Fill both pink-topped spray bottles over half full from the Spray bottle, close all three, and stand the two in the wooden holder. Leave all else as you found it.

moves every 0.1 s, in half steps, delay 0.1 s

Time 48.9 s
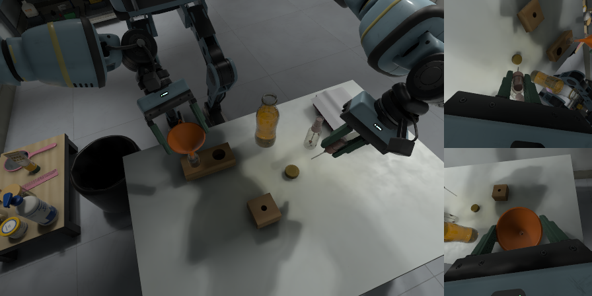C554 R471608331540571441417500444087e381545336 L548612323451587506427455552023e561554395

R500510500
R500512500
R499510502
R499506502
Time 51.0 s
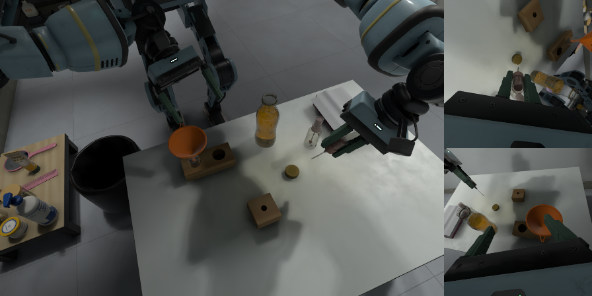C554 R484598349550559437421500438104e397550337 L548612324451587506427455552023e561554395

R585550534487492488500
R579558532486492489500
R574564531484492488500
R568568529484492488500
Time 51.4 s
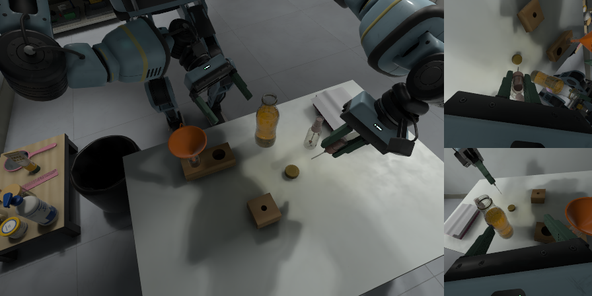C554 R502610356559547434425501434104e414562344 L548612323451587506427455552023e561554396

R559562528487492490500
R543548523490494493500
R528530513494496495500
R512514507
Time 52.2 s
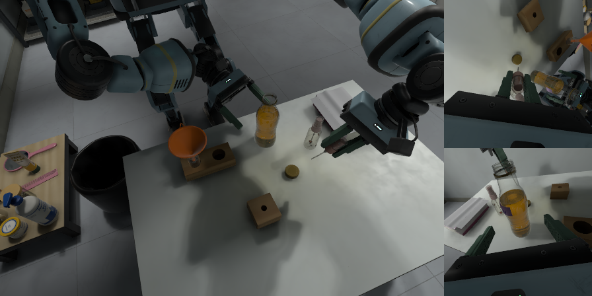C554 R512621361565537433428500430101e422570353 L548612323451587506427455552023e561554395

R536526462
R543530457
R537524461
R526516472503500500500
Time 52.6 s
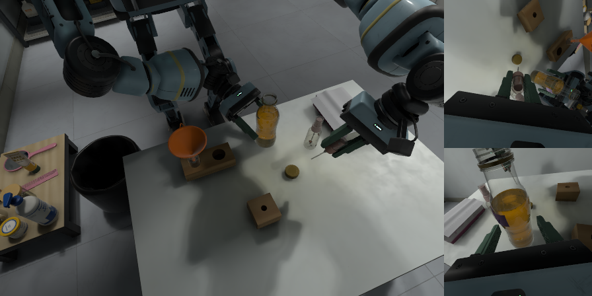C554 R522628352565537434429500430076e427570355 L548612323451587506427455552023e561554395

R512508487
hold
R500500500
hold
R500500500500500500473
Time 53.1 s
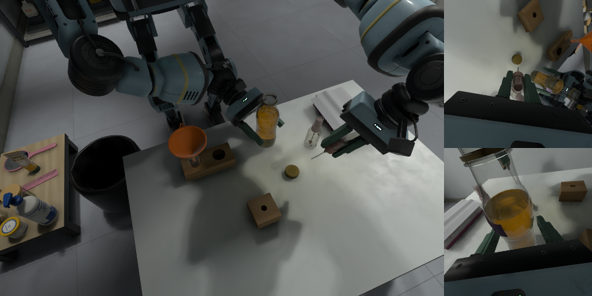C554 R523629350565538434429501430076e428570355 L548612323451587506427455552023e561554395

R500500500
hold
hold
hold
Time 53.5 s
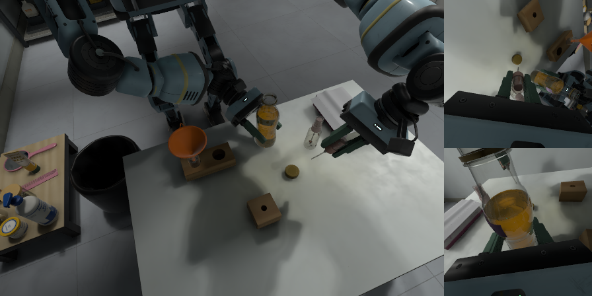C554 R523629350565538434428501430052e428570355 L548612323451587506427455552023e561554395

hold
R500498500
R496484502502498501500
R491466506504498505500
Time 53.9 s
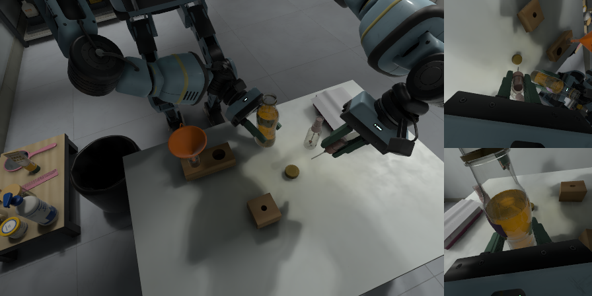C554 R523628350565539435429501430051e427570354 L548612323451587506427455552023e561554395

R475448516513500512500e485460464
R455438529520502520500e477450455
R435434536525500524500e465448453
R421440541528500526500e457452457
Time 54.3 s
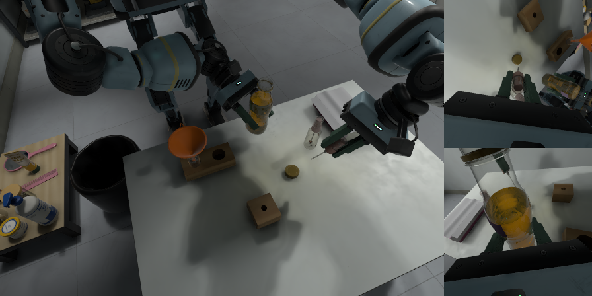C554 R513616356559555441429500430051e422560345 L548612323451587506427455552023e561554395

R411446541529500527500e452454464
R403452539528500529500e449458468
R396460531528500529500e442460471
R392470526529500527500e434462475
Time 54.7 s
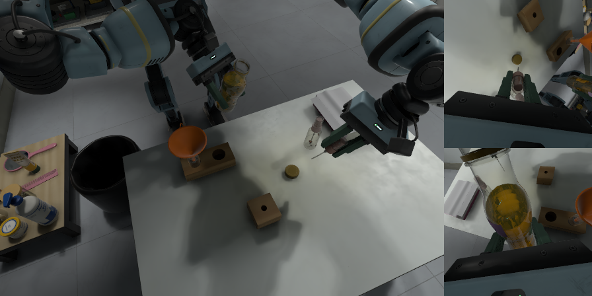C554 R492606364545577455429500430051e411551338 L548612323451587506427455552023e561554395

R387482517529502527500e423464479
R386494508528502529500
R390508496527500528500
R399520484526500525500
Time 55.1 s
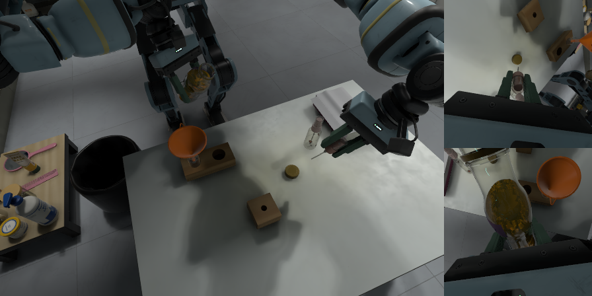C554 R468604365527592472429499430051e392544335 L548612323451587506427455552023e561554396

R414528477524500521500
R431528475521500519500
R447526474515500516500
R458524476512500514500
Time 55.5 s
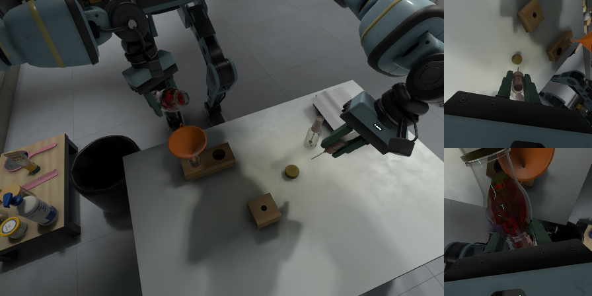C554 R453610360513598487429500430051e377540336 L548612323451587506427455552023e561554396

R466522479512502511500
R473518482508502509500
R487510490504500505500
R497502498502500501500
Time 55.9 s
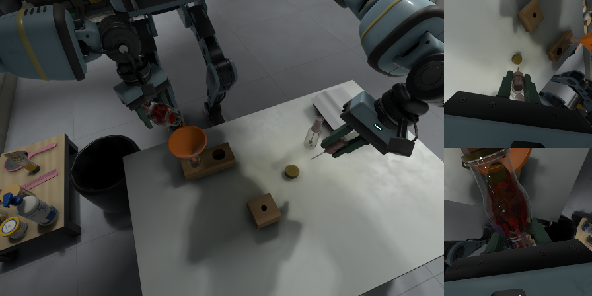C554 R447615356506600493429500430051e373540337 L548612323451587506427455552023e561554396

hold
hold
hold
hold
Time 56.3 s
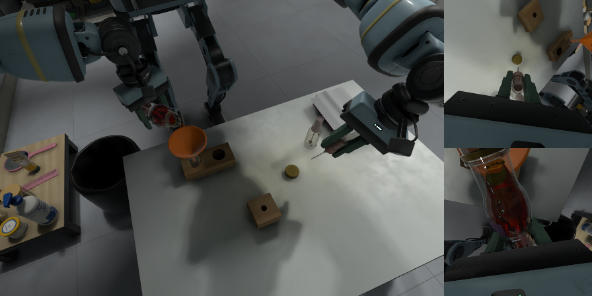C554 R447615356506600494429500430051e373540337 L548612323451587506427455552023e561554395

hold
hold
hold
hold
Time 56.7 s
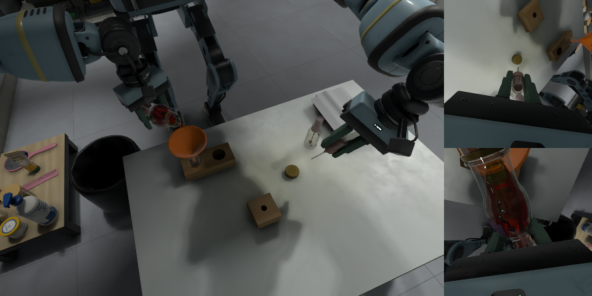C554 R447615356506600494429500430051e373540337 L548612323451587506427455552023e561554395

hold
hold
hold
hold
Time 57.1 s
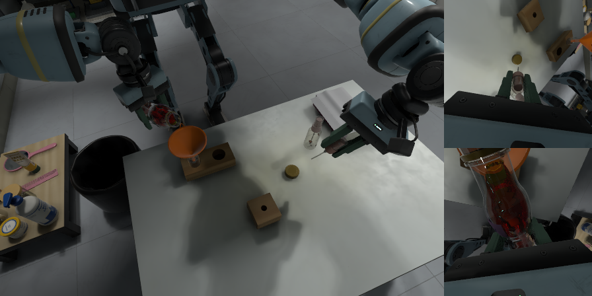C554 R447615356506600494429500430051e373540337 L548612323451587506427455552023e561554395

hold
hold
hold
hold
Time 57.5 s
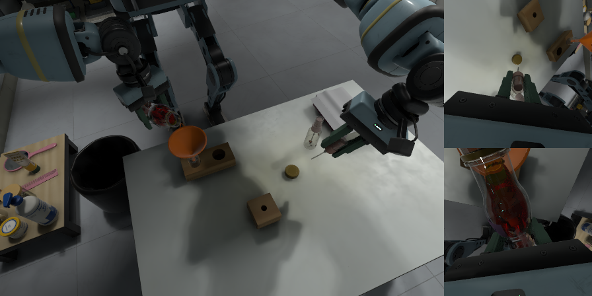C554 R447615356506600494429500430051e373540337 L548612323451587506427455552023e561554395

hold
hold
hold
R498498503506500505500
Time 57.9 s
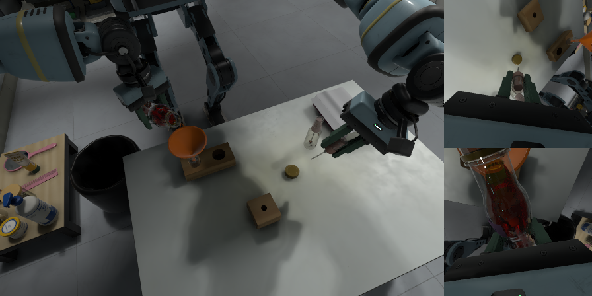C554 R447615356506600494429500430051e373540337 L548612323451587506427455552023e561554395

R495496506512500511500
R495492506512500511500
R497492508512500511500
R496492505510500510500e515488494
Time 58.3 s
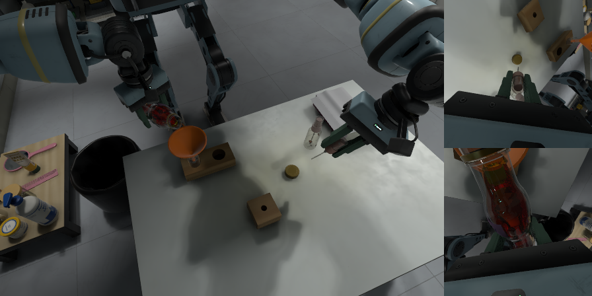C554 R446614358498600502428500430051e376539336 L548612323451587506427455552023e561554395

R498492503508500506500e511488496
R499494502505500504500
hold
hold
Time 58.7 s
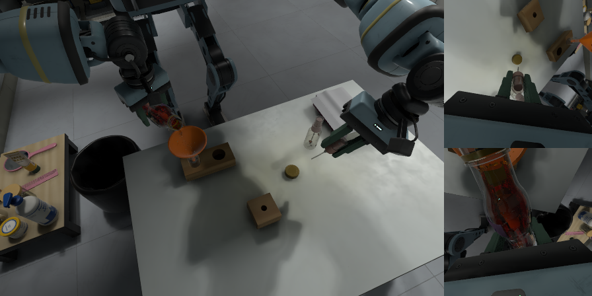C554 R446613358494600506428500430051e377537335 L548612323451587506427455552023e561554395

R500496500502500501500
hold
hold
hold
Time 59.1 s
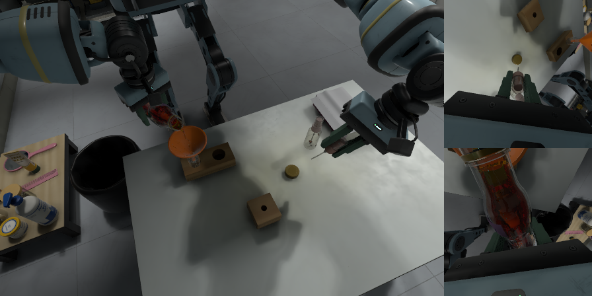C554 R446613358494600507429500430051e377537335 L548612323451587506427455552023e561554395

R499498502502500501500
hold
R500496500500500503500
hold
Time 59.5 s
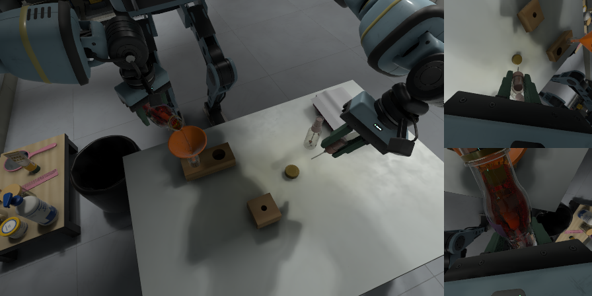C554 R446612358492599508429500430051e378537335 L548612323451587506427455552023e561554395

hold
R500498500502500501500
hold
R500496500
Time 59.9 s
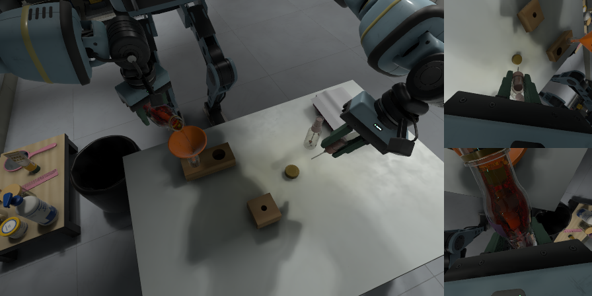C554 R446612358491599508429500430051e378537335 L548612323451587506427455552023e561554395

hold
R499496502502500501500
hold
R500498500502500501500
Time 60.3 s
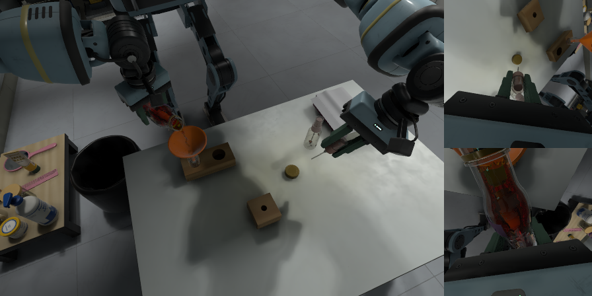C554 R446612358491599509429500430051e378537335 L548612323451587506427455552023e561554395

hold
R501502498495500496500
R502504497492500491500
R502506497492500491500
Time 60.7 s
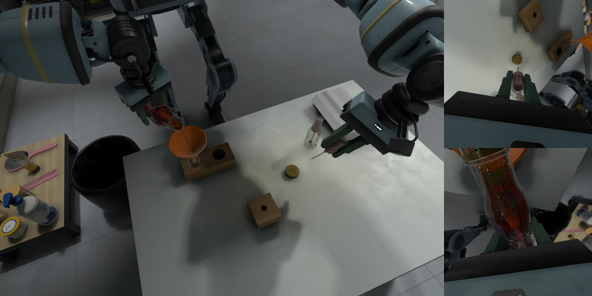C554 R446613358494600507429500430051e377537335 L548612323451587506427455552023e561554395

R502506497492500491500
hold
R500500500497500498500
hold
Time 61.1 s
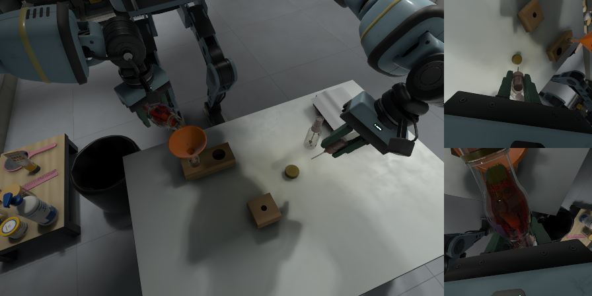C554 R446614358498600502429500430051e376538336 L548612323451587506427455552023e561554395

hold
hold
hold
hold
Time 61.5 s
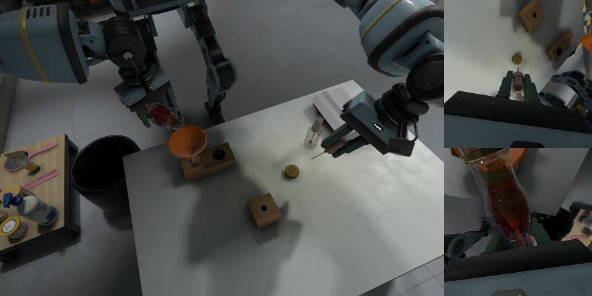C554 R446614358498600502429500430051e376538336 L548612323451587506427455552023e561554395

hold
hold
hold
hold
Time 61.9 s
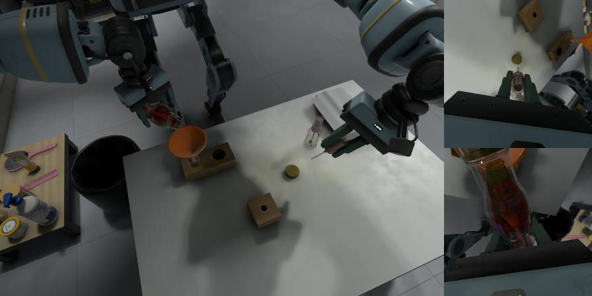C554 R446614358498600502429500430051e376538336 L548612323451587506427455552023e561554395

hold
hold
hold
hold
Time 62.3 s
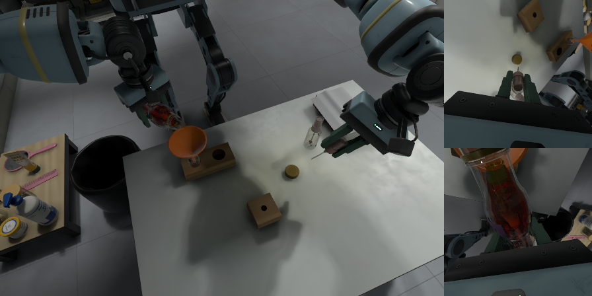C554 R446614358498600502429500430051e376538336 L548612323451587506427455552023e561554395

hold
hold
hold
hold
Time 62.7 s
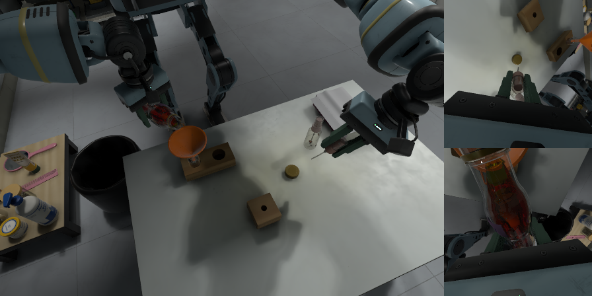C554 R446614358498600502429500430051e376538336 L548612323451587506427455552023e561554395

R502500497494502495500
R507500498490502490500
R521490509484500485500
R541474519479500479500
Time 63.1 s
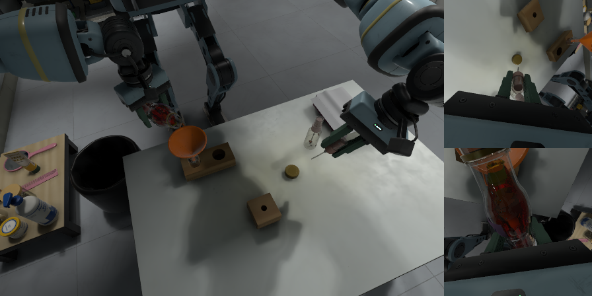C554 R448613358505600495428500430051e375539336 L548612323451587506427455552023e561554395

R565462530475500476500
R582456535474500475500
R594460531472500474500
R603470520472500474500
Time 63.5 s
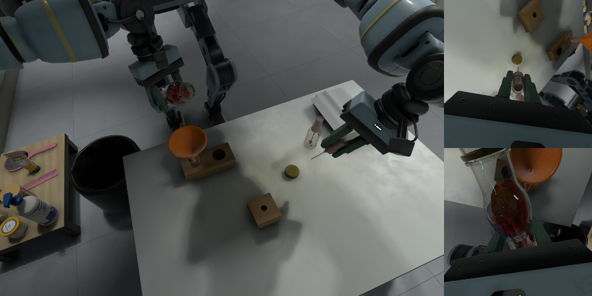C554 R465605365523594476428500430051e389542335 L548612323451587506427455552023e561554395

R608486507472500474500
R608500497472500474500e592526512
R606512485472500474500e581528516
R603522477472500474500e567532521
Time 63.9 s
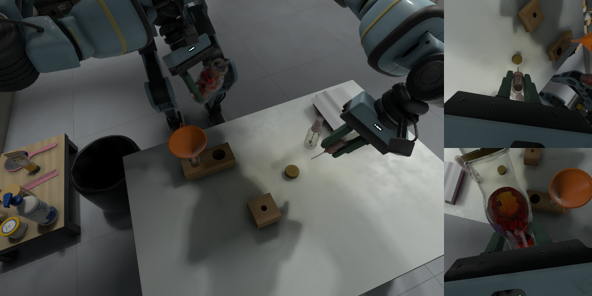C554 R486604365539583460428500431051e405547336 L548612323451587506427455552023e561554395

R599532469472500474500
R592538465472500474500
R586546460474498475500
R579552459474498475500
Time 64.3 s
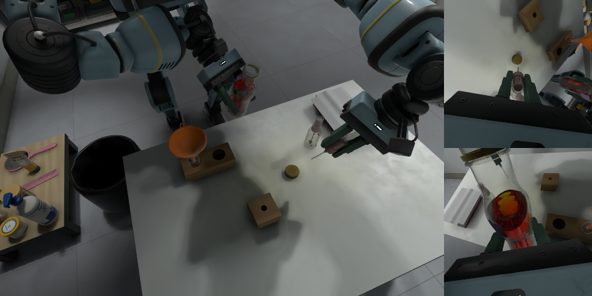C554 R507611359554564445428501431051e419555342 L548612323451587506427455552023e561554395

R567556461474500475500
R554556466476500479500
R533550473481500485500
R516540482487500490500
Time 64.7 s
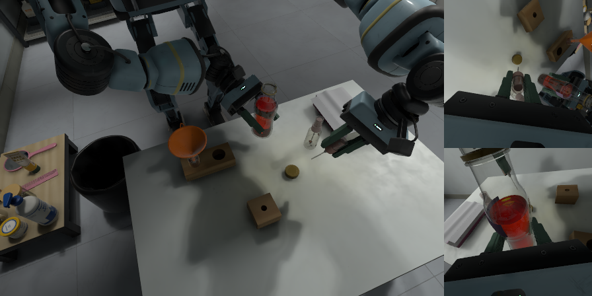C554 R523623351563541435428501431051e428567352 L548612323451587506427455552023e561554395

R504530491494500495500
R500522497
R498512499
hold
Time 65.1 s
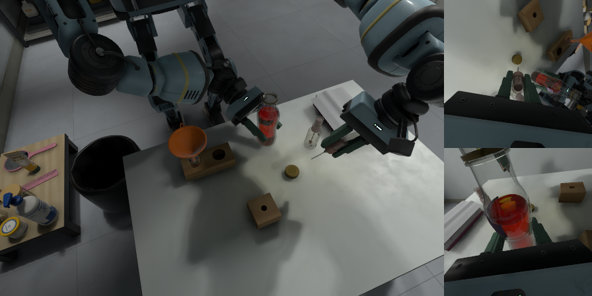C554 R523628350564538434428501431051e428570355 L548612323451587506427455552023e561554395

hold
R498500499
R500502500500500500540
R500502500500500500540
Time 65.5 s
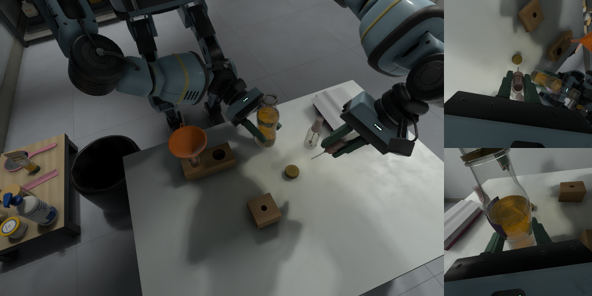C554 R523629350564538433428500431054e428570355 L548612323451587506427455552023e561554395

R500500500500500500540
R498500499500500500536
hold
hold
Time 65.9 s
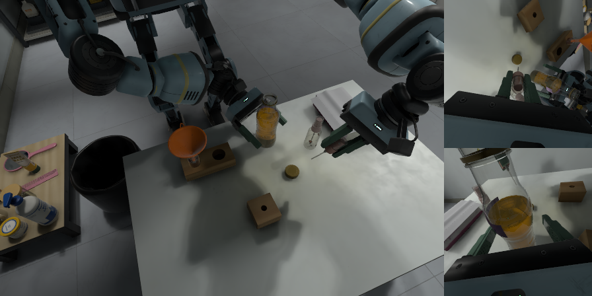C554 R523629350564538433428501431104e428570355 L548612323451587506427455552023e561554395

R498500503e502494497
R488494513
R478484526
R466478535
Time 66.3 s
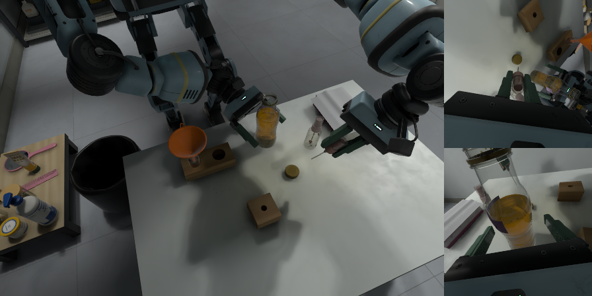C554 R521627353564538434428501431104e427569354 L548612323451587506427455552023e561554395

R459472537502500501500
R448456526508504506500
R439438511513506510500e462466461
R432430494514508511500e454454455
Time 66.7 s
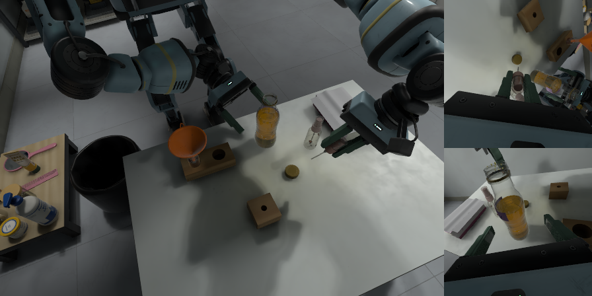C554 R509617358561544434427501432104e420566348 L548612323451587506427455552023e561554395

R427430480513508512500e444450455
R421434468513508512500e434448458
R419444461516508512500e425446460
R413458456516510512500
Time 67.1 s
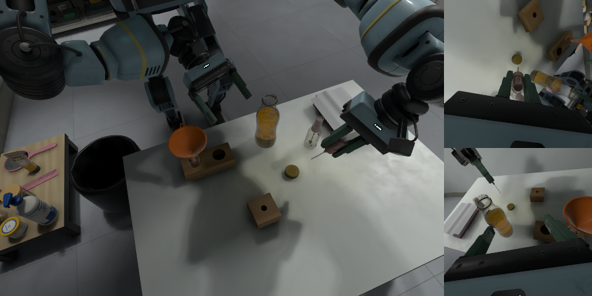C554 R492604352553556436423501437104e406555339 L548612323451587506427455552023e561554395

R408472453515510514500
R405488453515508514500
R408502455514508511500
R427506467511506508500e425466503
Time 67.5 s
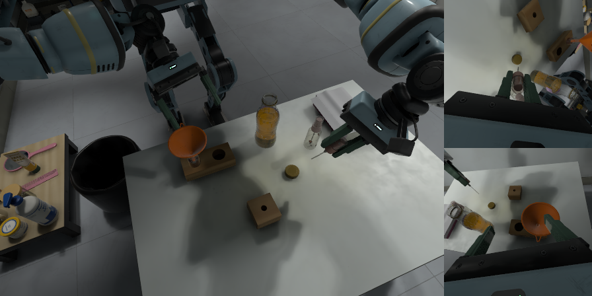C554 R472600342543567440419501442104e384545336 L548612323451587506427455552023e561554396

R450504480508504506500
R474502491
hold
R498502499
